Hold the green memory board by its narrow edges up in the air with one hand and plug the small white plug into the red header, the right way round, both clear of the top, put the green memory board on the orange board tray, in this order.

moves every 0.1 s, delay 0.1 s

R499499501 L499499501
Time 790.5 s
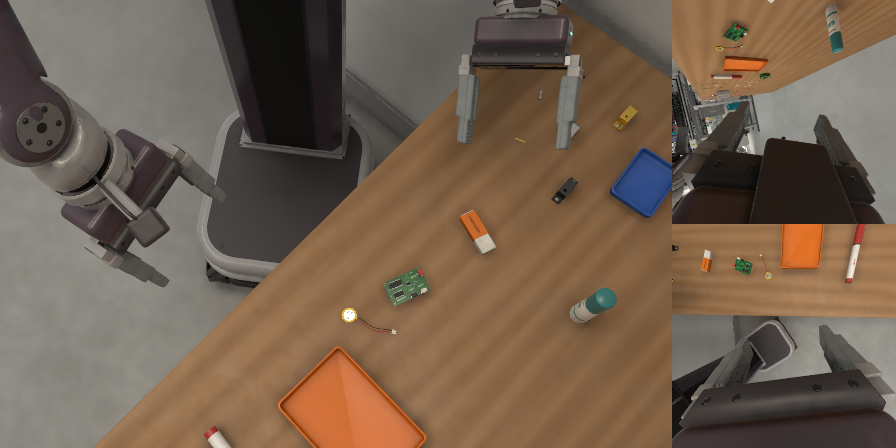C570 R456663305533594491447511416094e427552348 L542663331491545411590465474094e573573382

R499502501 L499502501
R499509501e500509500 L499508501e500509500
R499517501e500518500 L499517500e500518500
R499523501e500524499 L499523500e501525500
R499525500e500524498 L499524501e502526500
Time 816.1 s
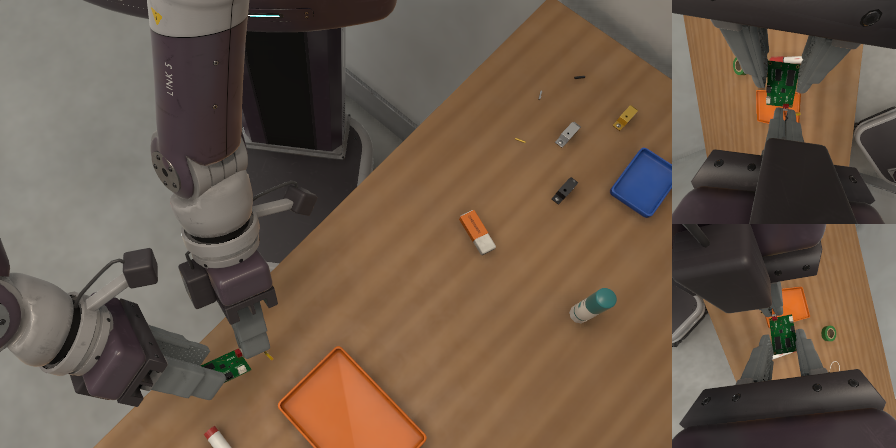C570 R463669271562577487551447432034e421584334 L474675279512582444455554571005e483566341

hold
L494497497499501502500
hold
hold
L494496498
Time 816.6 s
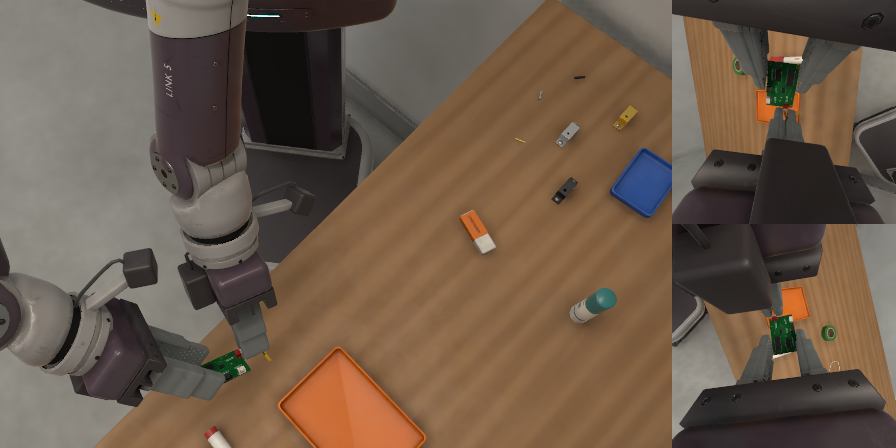C570 R463669271562577487551447432034e420584334 L474675279512582445454554571005e483566341

hold
L494496497
L493496497
L492496497
L492496497
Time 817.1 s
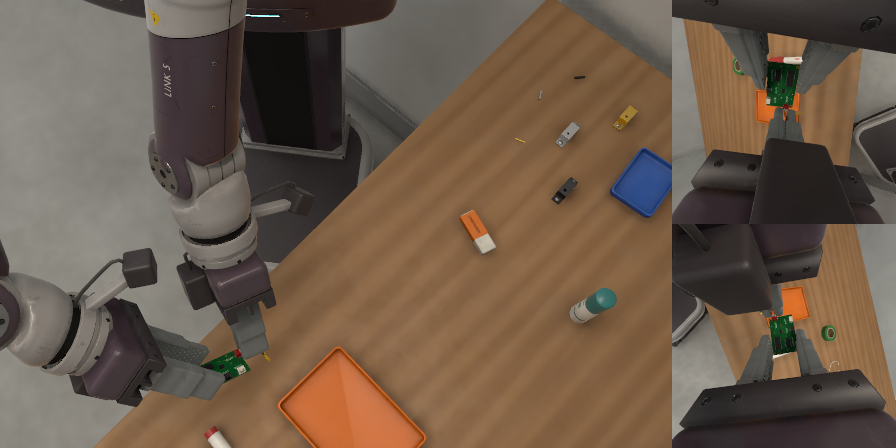C570 R463669271562577487551447432034e420584334 L473675279512582445454554571005e482566341

hold
hold
hold
L493495496
L492495496
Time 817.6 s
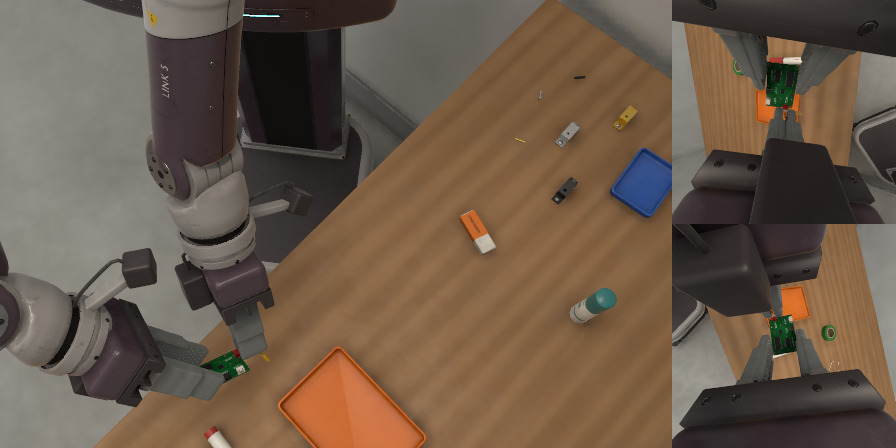C570 R463669271562577487551447432034e420584334 L473675279512582445454554571005e482566340

L491495496
L491495496
hold
hold
hold
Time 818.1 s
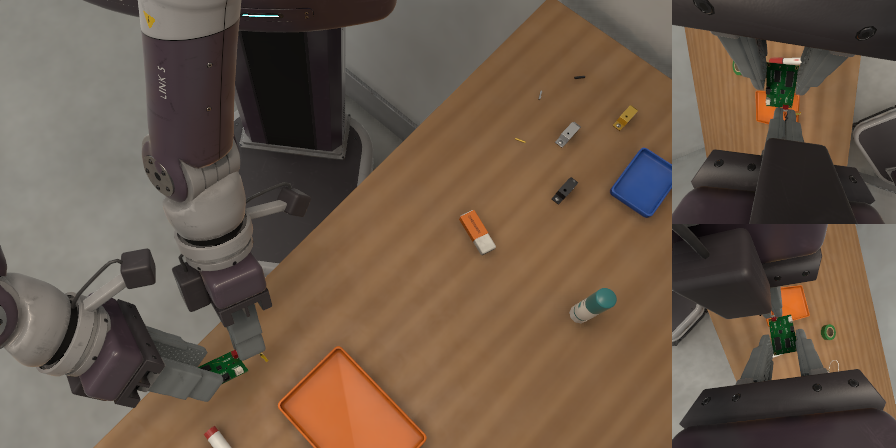C570 R462669271562577486551447432034e420584335 L473675279512583445454554571005e482566340

L494496497
L496496498
L498497499
L500497500
L501498501
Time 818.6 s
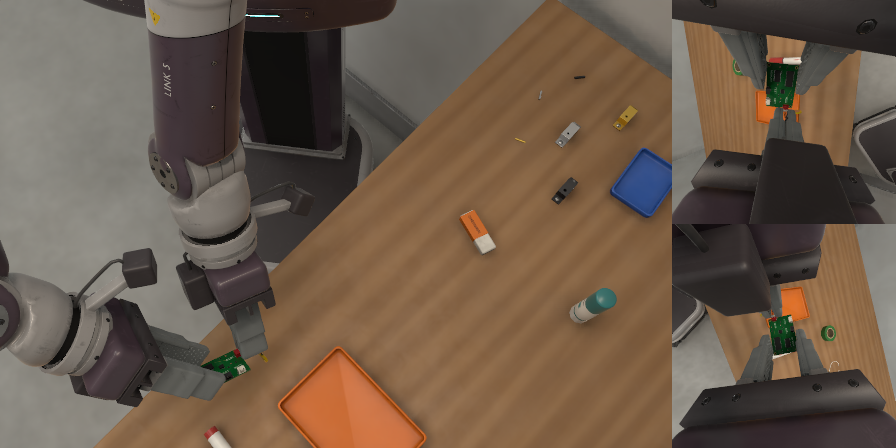C570 R463669271563577487550447432034e421584334 L474675279511582444455554571005e483566341

L502499501
L503499502
L505500502
L505500503
L505500503
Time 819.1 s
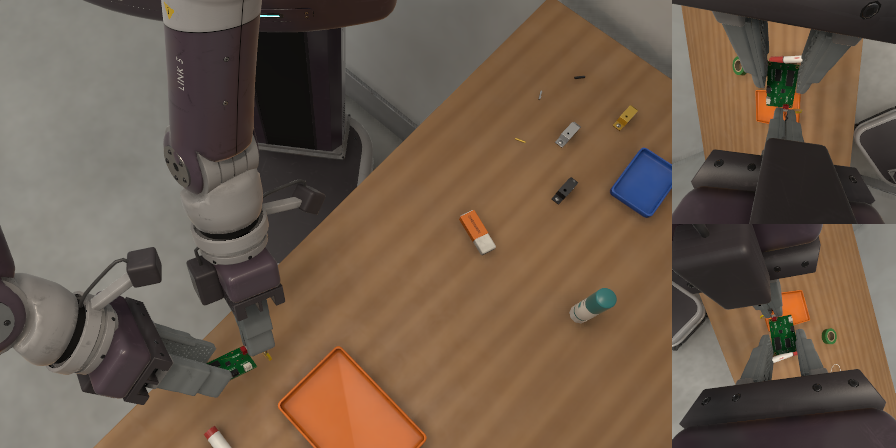C570 R465669272564576488550447431034e421585334 L476675280509582444455554571005e485566342

L504500503
hold
hold
hold
hold
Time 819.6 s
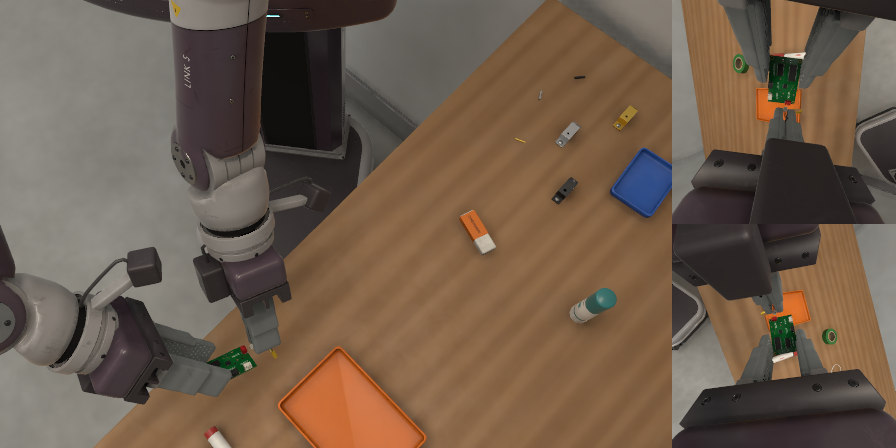C570 R464670272564576488550447431034e421585334 L477675281510582444454554571005e485566342

hold
hold
hold
hold
L498500501500499500500
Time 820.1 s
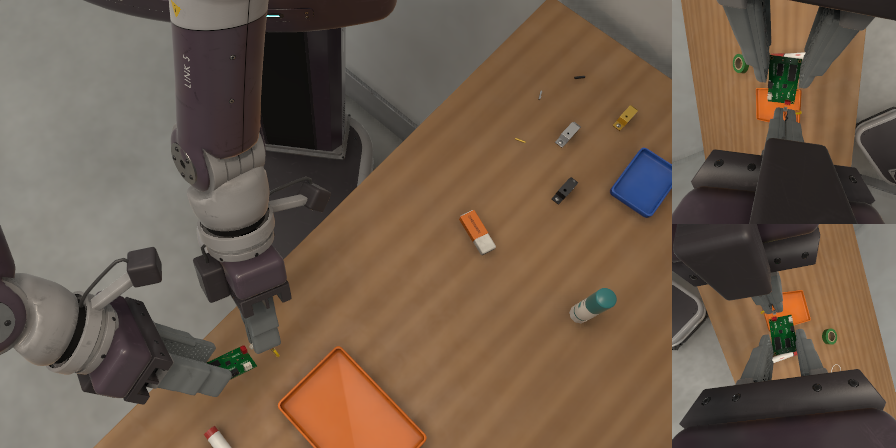C570 R464669272564576488550447431034e421585334 L477676281510582444454554571005e485566342

L497500501500498500500
L497499501500498500500
L498499500
hold
L499499501
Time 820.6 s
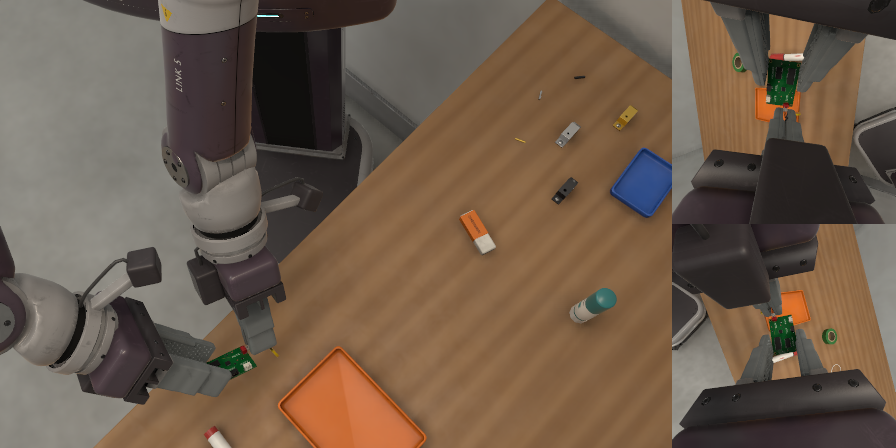C570 R464670272564576488550447431034e421585334 L476676280511582444453554570005e484567342

L499498501
hold
L499499500
L498499500
hold
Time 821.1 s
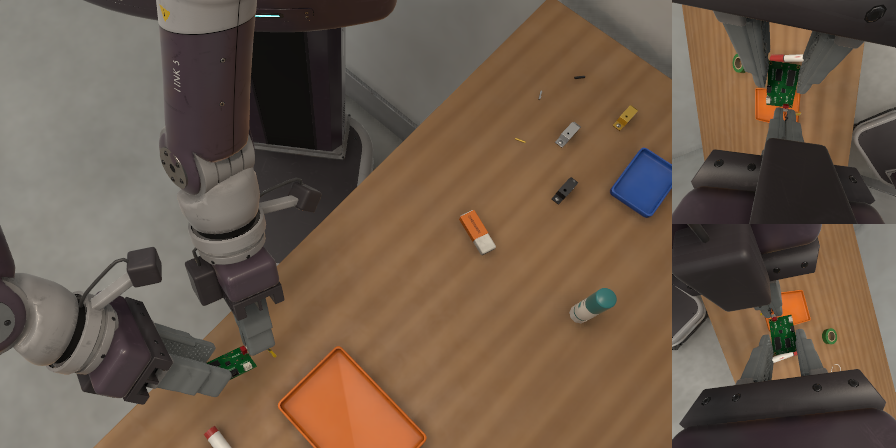C570 R464670272564576488550447432034e421585334 L475675280511582444453554570005e483567341

L499499500
L499498500
L498498500
hold
hold
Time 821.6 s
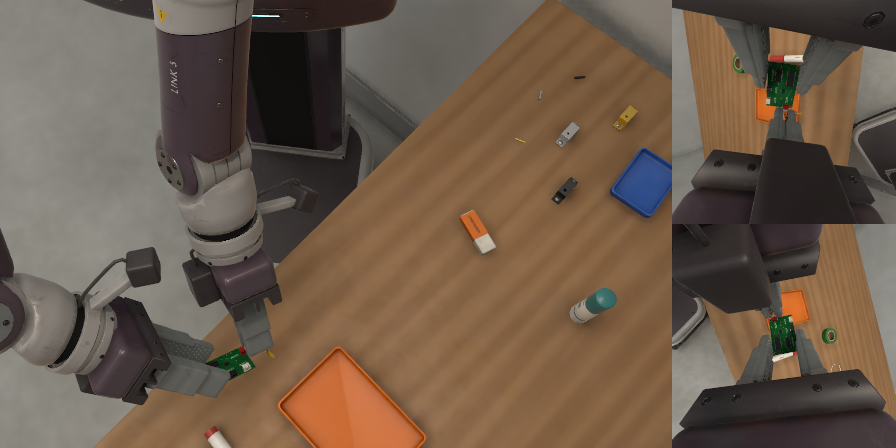C570 R464669272564576488550447432034e421585334 L475675280511582444453554570005e483566341

hold
hold
L497498500
L496498499
L495497498
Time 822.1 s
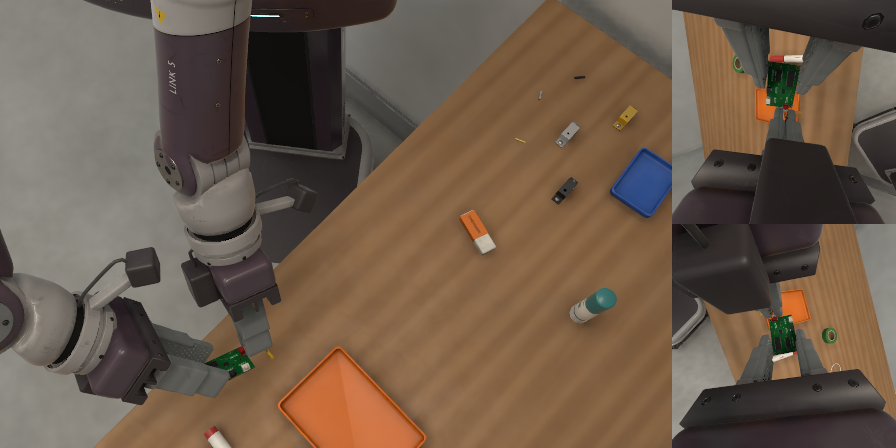C570 R464669272563576488551447432034e421585334 L474675280512582444453554570005e483566341

L494497498
L493497497
L493496497
L493496497
L493496497
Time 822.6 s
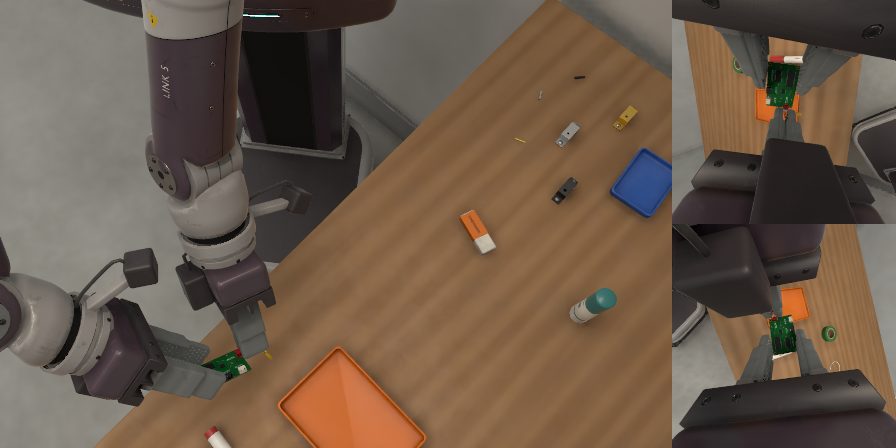C570 R463669271562577487551447432034e420584334 L474675279513582445453554570005e482566340

hold
L493496498
hold
hold
hold
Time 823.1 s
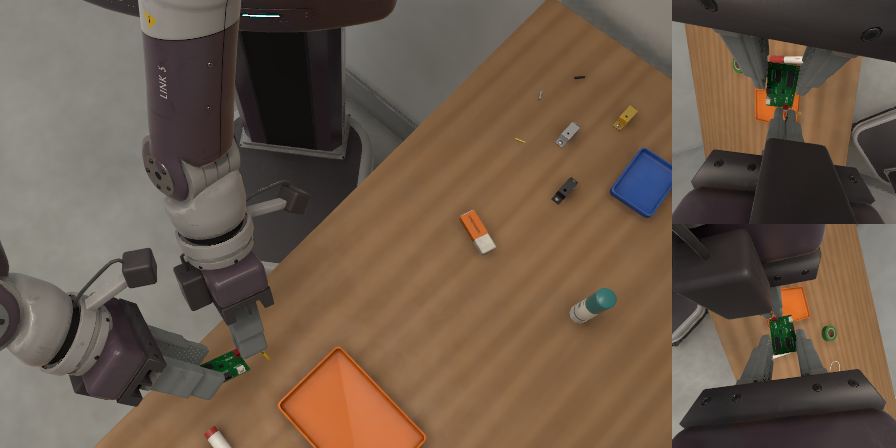C570 R463669271562577487551447432034e420584334 L473675279513582445453554570005e482566340

hold
hold
hold
L493496497
L492496497
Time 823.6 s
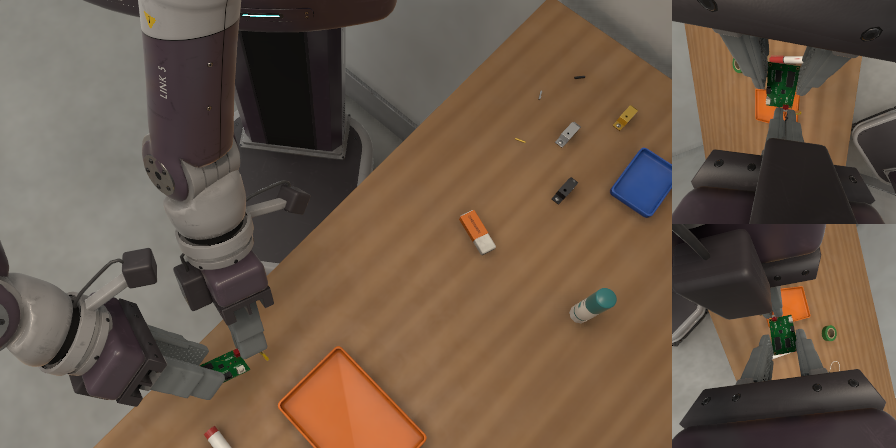C570 R463669271562577487551447432034e420584334 L473675279513582445452554570005e482566340

L492495496
L492495496
hold
hold
hold
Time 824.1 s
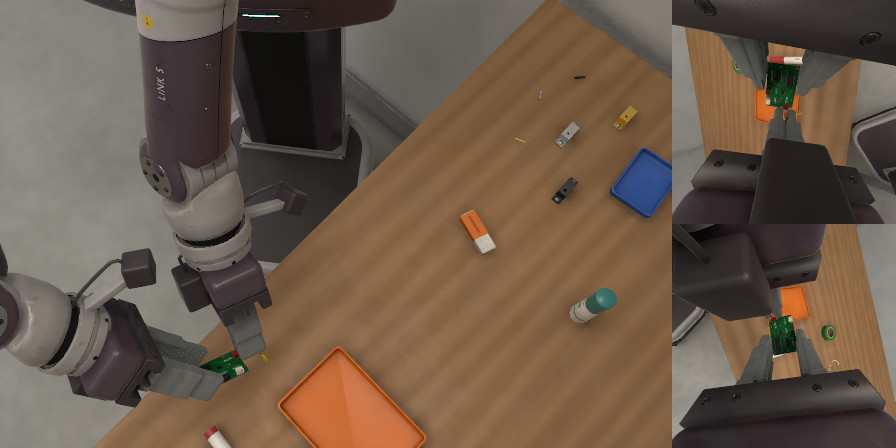C570 R462669271562577487551447432034e420584335 L473675279513583445452554570005e481566340

L491495496
hold
L490495496
hold
hold
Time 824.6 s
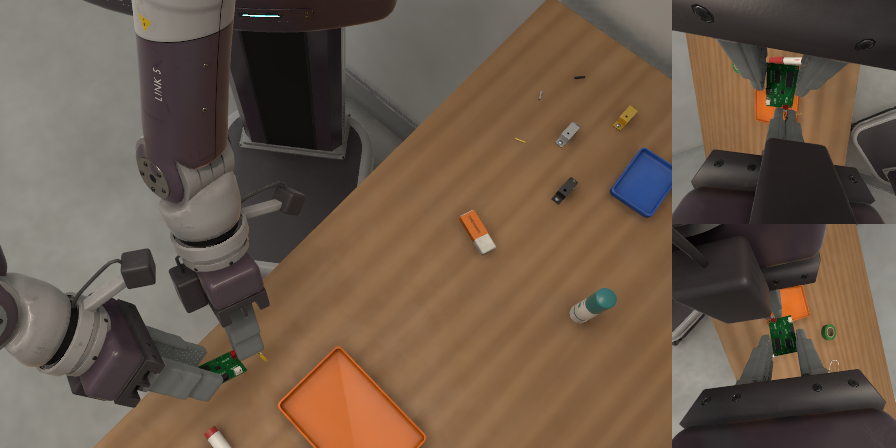C570 R463669271562577487551447432035e420584335 L472675279513583445453554570005e481566340

L495496497
hold
hold
hold
hold
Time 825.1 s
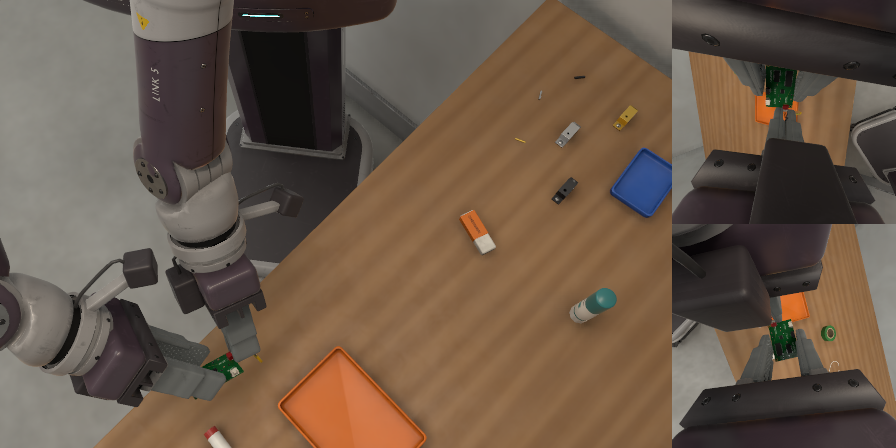C570 R463669271563577487551447432034e420584334 L472675278513583445453554570005e481566340

L497497499
L500498500
L502499501
L504499502
L505500503
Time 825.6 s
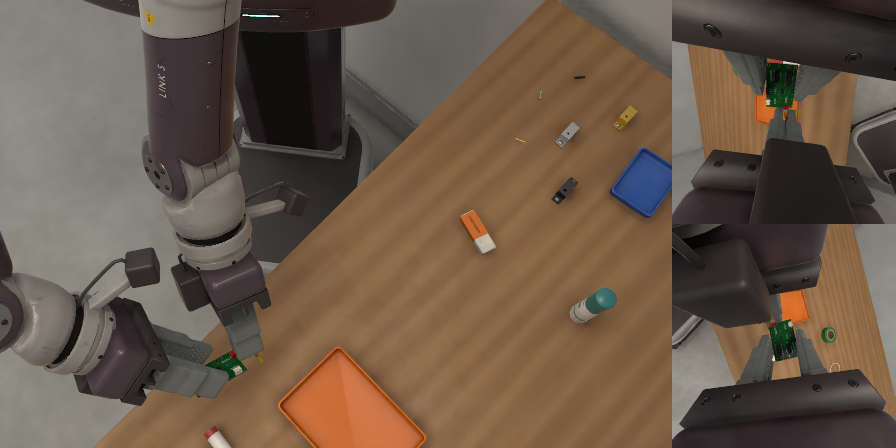C570 R464669272564576488550447432034e421585334 L473675279511582444453554570005e482566341

L506500504
L507501504
L506501504
L504500503
hold
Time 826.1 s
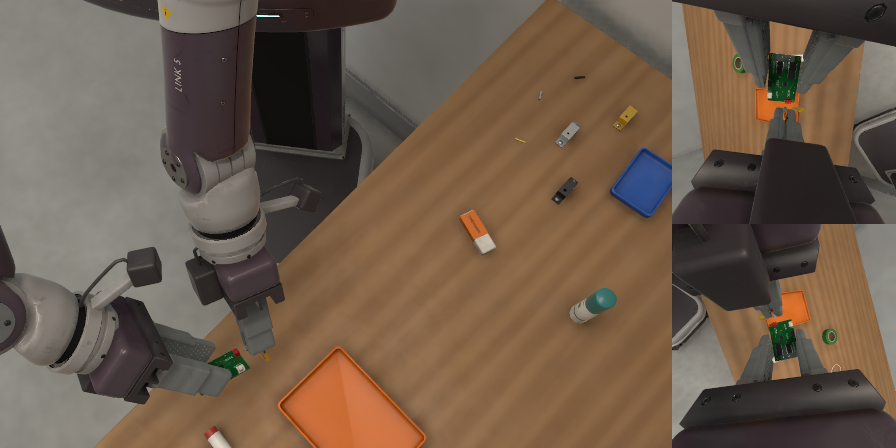C570 R464670272564576488550447431034e421585334 L476676280511582444453554570005e484567342

hold
hold
hold
hold
hold
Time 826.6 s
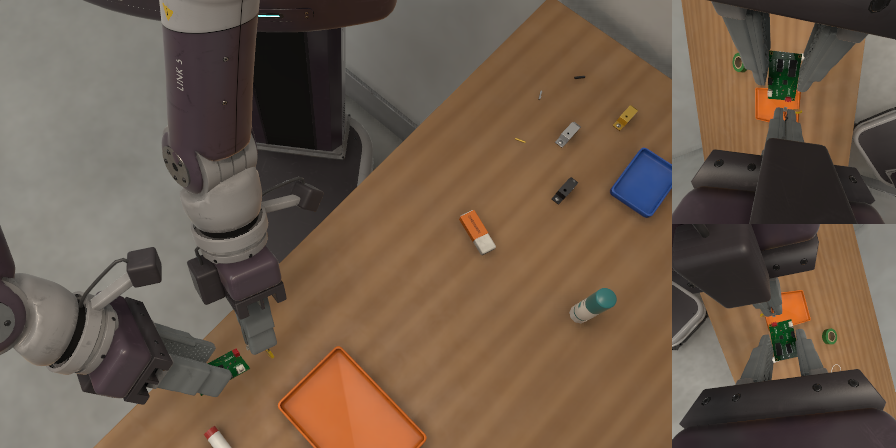C570 R464670272564576488550447431034e421585334 L476676280511582444453554570005e484567342

hold
hold
hold
hold
hold
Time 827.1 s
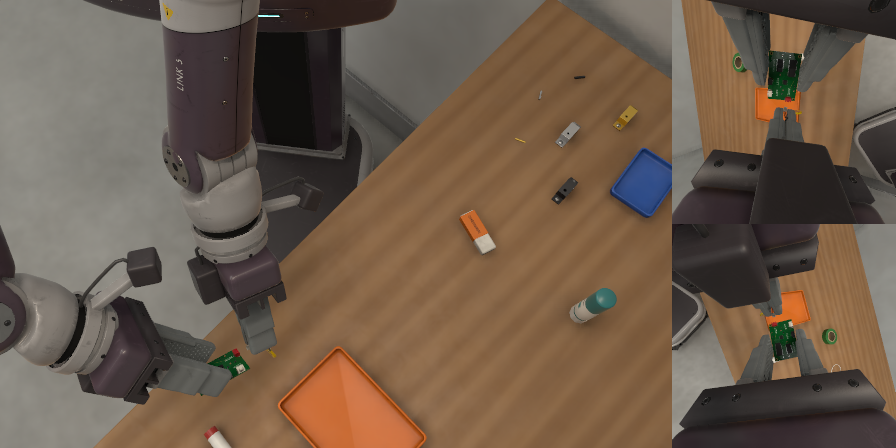C570 R464669272564576488550447431034e421585334 L476676280511582444453554570005e484567342

R503500502500501500500 L503501502500499499500
R506502503500501499500 L508502504500499498500
R512504505500502498500 L515504506501499497500
R518506508501503496500 L522505508501500495500
R525508510501504495500 L529507510501501494500
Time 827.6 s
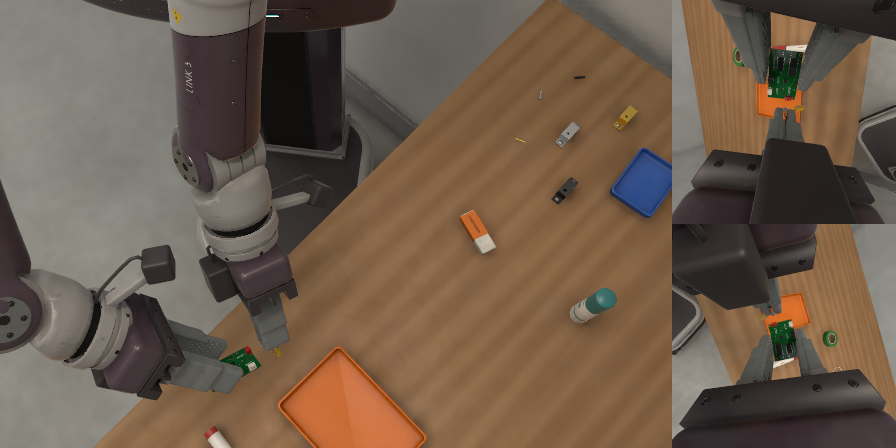C570 R469672274566574487546446430034e423586335 L481677282515582445455555570005e486567342

R530511511501505495500 L534509511501502493500
R532511511501506494500 L536510511501503493500
R532512512502506494500 L536509510501504494500
R532512512502505494500 L535509509502505494500
R531511512501505494500 L533509509502505494500
